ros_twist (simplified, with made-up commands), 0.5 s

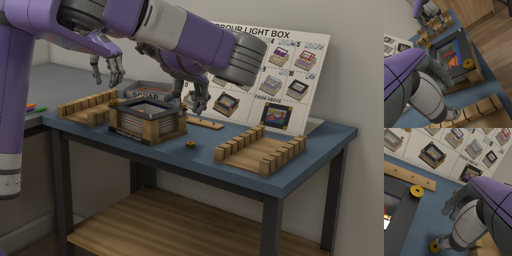R 516 -63 92, 0 -1 -100, 95 -30 0, 34, tips 15 22 124, 24 71 125, 6 71 125, -10 40 66. L 511 227 120, 1 0 -100, -12 99 0, 34, tips 16 -23 124, 24 -72 125, 6 -71 125, -10 -40 66. Base. Camera -525 -816 503, 77 55 -34, 59 -81 2

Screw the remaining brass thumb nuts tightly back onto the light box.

right_twist: {linear: {x: -0.029, y: -0.032, z: -0.081}, angular: {x: 0.00, y: 0.01, z: 0.24}}
right_gripper: {position: 0.034}
right_thumb: {thumb_x: 0.000, thumb_y: 0.000, thumb_z: 0.000}
right_index: {index_x: 0.000, index_y: 0.000, index_z: 0.000}
right_middle: {middle_x: 0.000, middle_y: 0.000, middle_z: 0.000}
right_ring: {ring_x: 0.000, ring_y: 0.000, ring_z: 0.000}
left_twist: {linear: {x: 0.142, y: -0.016, z: -0.055}, angular: {x: -0.01, y: 0.00, z: 1.26}}
left_gripper: {position: 0.034}
left_thumb: {thumb_x: 0.000, thumb_y: 0.000, thumb_z: 0.000}
left_index: {index_x: 0.000, index_y: 0.000, index_z: 0.000}
left_middle: {middle_x: 0.000, middle_y: 0.000, middle_z: 0.000}
left_ring: {ring_x: 0.000, ring_y: 0.000, ring_z: 0.000}
cmd_vel: {linear: {x: 0.000, y: 0.000}, angular: {z: 0.000}}
